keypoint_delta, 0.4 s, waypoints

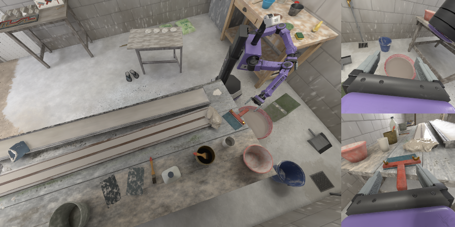R 710 1175 613, -78 19 -59, -60 0 80, 94. L 1219 1146 1046, -14 34 -93, -99 0 15, 94. Base. Camera 2030, -5 90 43, 100 5 0

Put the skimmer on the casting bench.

R505440510514503495504503488 L500500500 B500500500
